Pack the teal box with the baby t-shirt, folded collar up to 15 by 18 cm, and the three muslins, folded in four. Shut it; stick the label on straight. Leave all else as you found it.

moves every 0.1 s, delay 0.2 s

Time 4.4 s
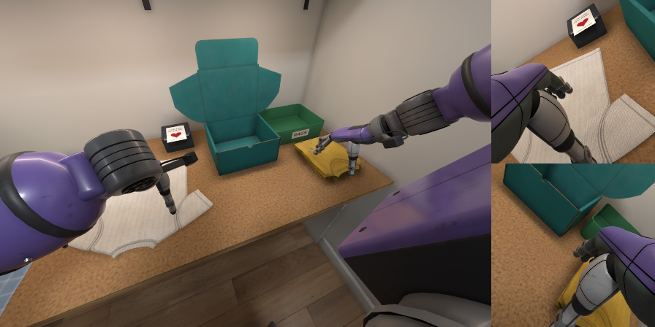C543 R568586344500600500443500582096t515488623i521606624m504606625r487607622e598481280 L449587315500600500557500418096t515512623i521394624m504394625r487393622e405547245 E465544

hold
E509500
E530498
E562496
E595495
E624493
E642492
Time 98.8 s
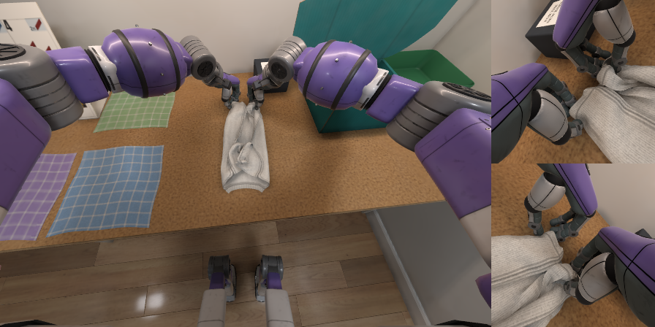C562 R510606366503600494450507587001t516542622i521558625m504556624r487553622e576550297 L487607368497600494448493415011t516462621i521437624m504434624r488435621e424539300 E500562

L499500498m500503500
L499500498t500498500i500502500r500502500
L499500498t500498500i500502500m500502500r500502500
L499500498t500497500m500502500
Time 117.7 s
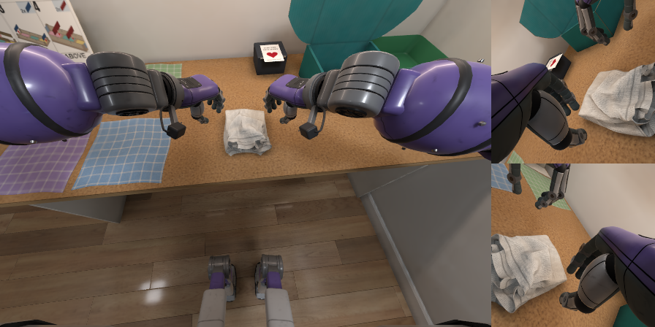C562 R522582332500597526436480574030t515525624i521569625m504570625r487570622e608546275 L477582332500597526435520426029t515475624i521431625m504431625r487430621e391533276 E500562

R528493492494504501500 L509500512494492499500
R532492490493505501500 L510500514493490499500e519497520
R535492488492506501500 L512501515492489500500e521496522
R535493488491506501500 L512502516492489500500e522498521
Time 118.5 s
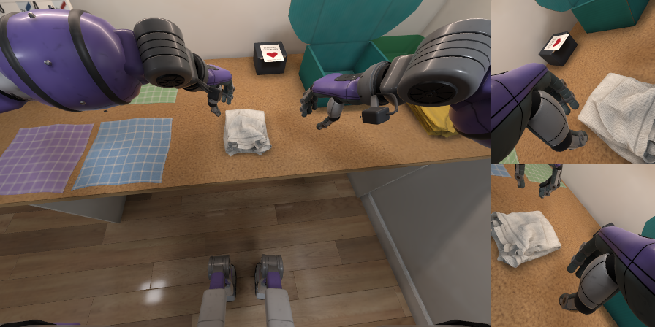C562 R545577323500600507446494584033t515523624i521571625m504572625r487572622e620536259 L485584342497600507456505410034t515478624i521429625m504429625r487428621e403532289 E500562

R534496484496506501500 L513505516492489500500
R534496484498506500500 L513506517492489499500
R533496483499506499500 L513508517493489500500
R533497483500506500500 L513511517494489501500
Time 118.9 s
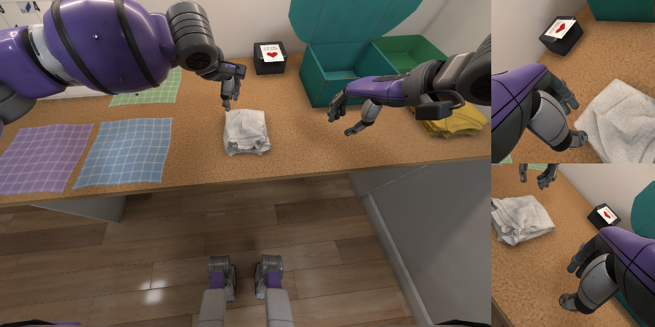C562 R559575317500600500454499589033t515523624i521571625m504572625r487572622e625530245 L490586349498600495471494404034t515478624i521429625m504429625r487428621e413533296 E500562

R533497482500507500500 L514515518493489501500
R532498482500506500500 L514517517493490501500
R525498486500505500500 L511515513495492501500
R518499490e498495478 L508511509497494501500
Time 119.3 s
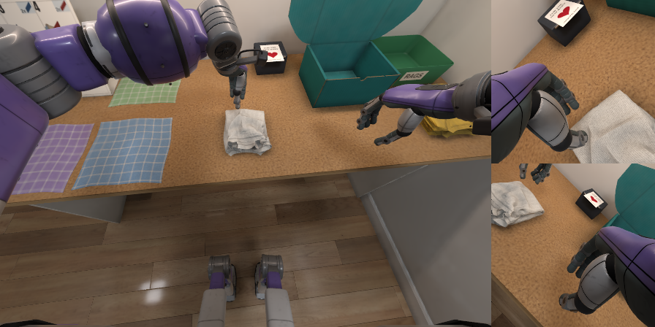C562 R573574309500600500463500593033t515523624i521571625m504572625r487572622e627522228 L496591356499599483487483402034t515478624i521429625m504429625r487428621e426535301 E500562

R509499495500502500500e498499491 L504506505
hold
hold
hold
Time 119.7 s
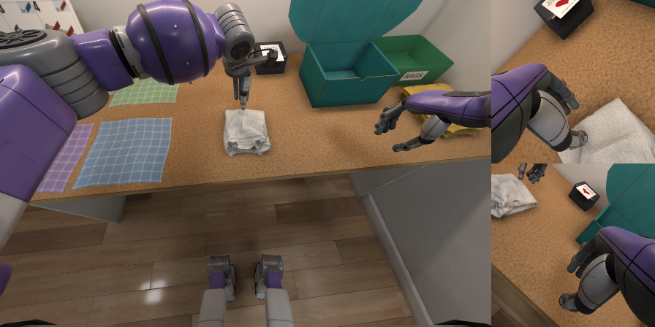C562 R580573306500600500467500594033t515523624i521571625m504572625r487572622e626518218 L499595359499598479494479402034t515478624i521429625m504429625r487428621e434537304 E500562

L500506499
L500511498
L500515498
L500514499
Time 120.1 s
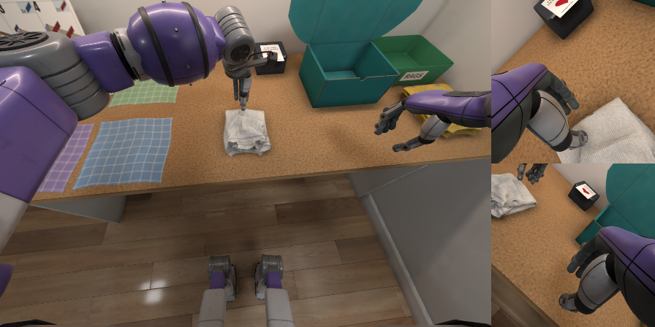C562 R580573306500600500467500594033t515523624i521571625m504572625r487572622e626518219 L499596358499598479494479402034t515478624i521429625m504429625r487428621e434537303 E500562

L501514499e502504500
L501514498
L500511499
L500508499
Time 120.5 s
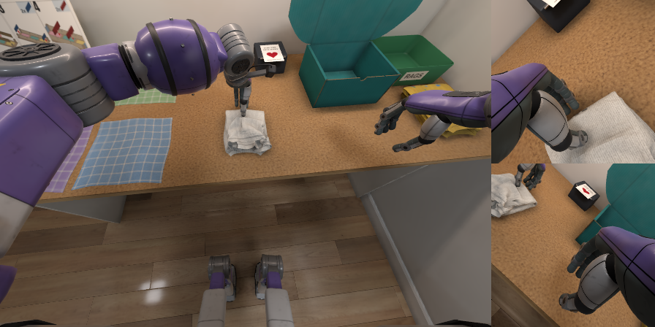C562 R580573306500600500467500594033t515523624i521571625m504572625r487572622e626518218 L499602358499598479494479402034t515478624i521429625m504429625r487428621e435540303 E500562

L500504500
L500504500
L500505500
L500505500
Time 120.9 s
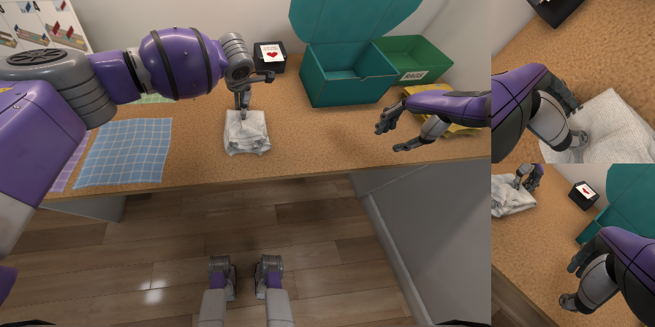C562 R580573306500600500467500594033t515523624i521571625m504572625r487572622e626518218 L499605358499598479494479402034t515478624i521429625m504429625r487428621e435542303 E500562

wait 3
Lt500499500
Lt500498500i500501500m500501500r500502500
L500501499t500497500r500505500
L500501498t501491498i500505499m500502499
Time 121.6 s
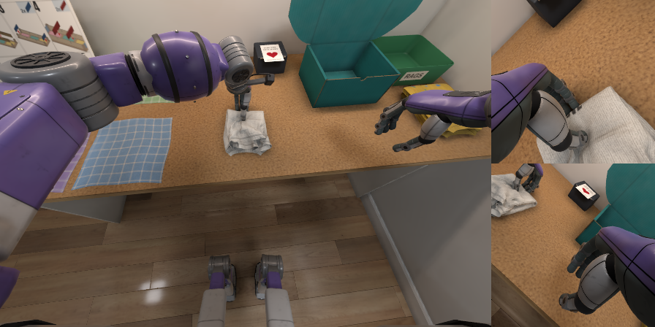C562 R580573306500600500467500594033t515523624i521571625m504572625r487572622e626518218 L499607358499598479494479402034t515478624i521429625m504429625r487428621e435542303 E500562

L500501497t501484496i500508498m500504499r500504500
L500500497t501485496i500508498m500504499
L500500497i500506499m500504500r500502500
L500500498t501494499i500504500m500503500r500503500
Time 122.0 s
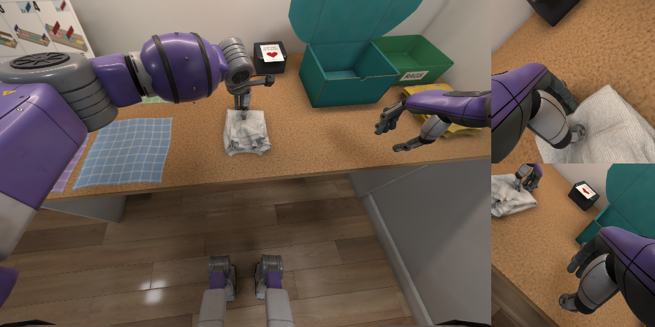C562 R580573306500600500467500594033t515523624i521571625m504572625r487572622e626518219 L499607357499598479494479402017t516466622i521435624m504432624r487434621e435543303 E500562

L500501498i500503500m500503500
L500500498t500496500i499504500m500503500r500503500
L499500497t500496499m500503499r500503500
L499500497t500495499i500504499m500504499r500503500
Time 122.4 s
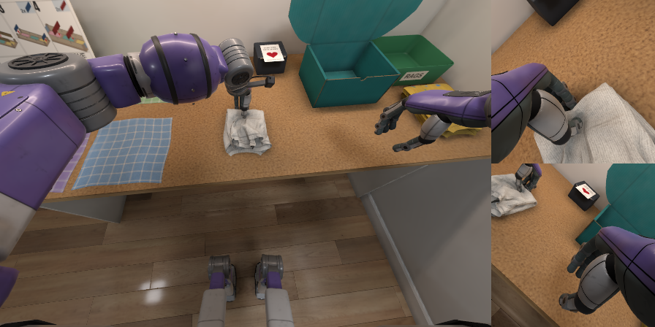C562 R580573306500600500467500594033t515523624i521571625m504572625r487572622e626518218 L499607356499598479494479402006t516459620i521440623m504436624r488437621e434543302 E500562

Li500505499r500503500
Lt500495499m500503500r500503500
Li500505499m500503500
Lt500494498i500506498r500502500
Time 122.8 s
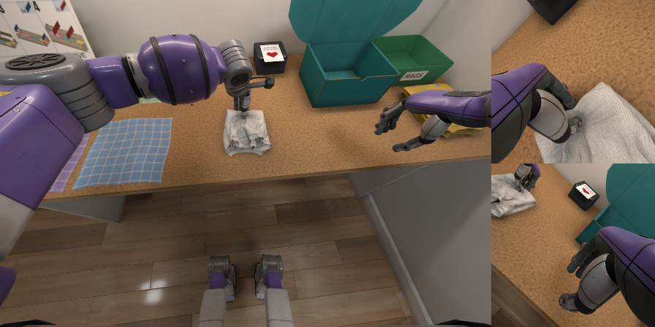C562 R580573306500600500467500594033t515523624i521571625m504572625r487572622e626518218 L499607355499598480494480402003t516458621i521441624m504439624r487441622e433543302 E500562

Lt500493498m500504499r500502500
Lr500502500
Li500506498r500502500
Li500507498m500504499r500502500
Lt500493497
hold
Lt500492497r500501500
Li499507498
hold
Lm501504499
Li500508497r500501500
Lt501491497
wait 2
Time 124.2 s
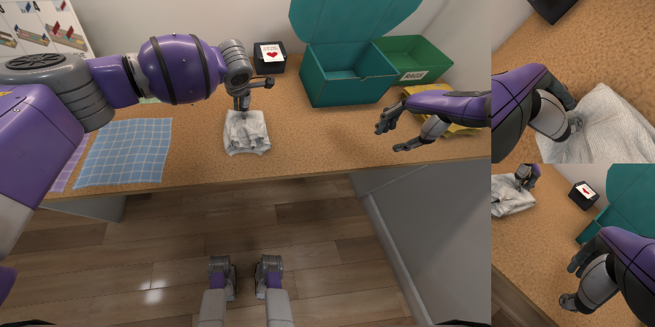C562 R580573306500600500467500594033t515523624i521571625m504572625r487572622e626518218 L499607355499598480494479402001t516458622i521442625m505441625r487444622e433543302 E500562

Lr500501499
hold
Lm500504498
Lr500501500
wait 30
L501494499
L501486498
L500479496
L500475494501500500500e494485501
L500474492503501500500
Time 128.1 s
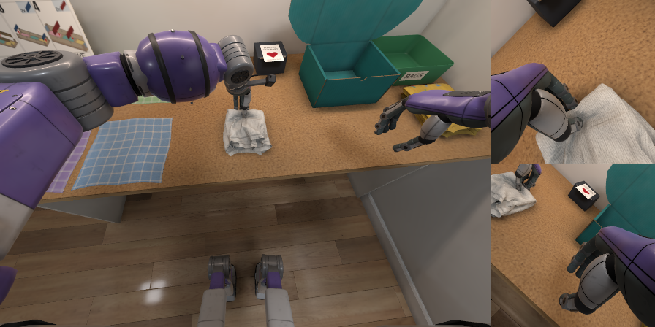C562 R580573306500600500467500594033t515523624i521571625m504572625r487572622e626518218 L499604354499598479494479402001t516458622i521442625m504441625r487445622e433542302 E500562

L500474490504501500500
L500475488504501500500
L500474487504502499500
L500474488504502499500
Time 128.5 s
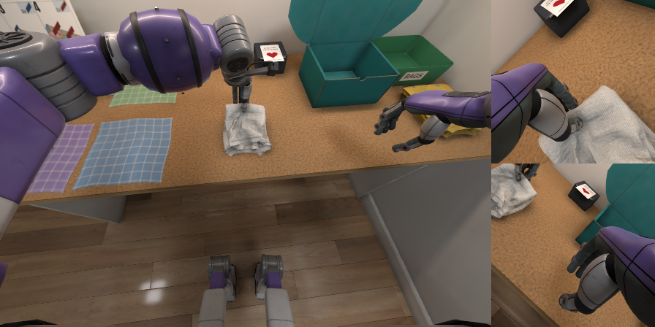C562 R580574306500600500467500594033t515523624i521571625m504572625r487572622e626518219 L499594351499599483493483402001t516458622i521442625m504442625r487446622e429536302 E500562

L500475489504502500500
L500474490504502500500e494485499
L500474491503503500500e494484499
L500473492503503499500e493485498
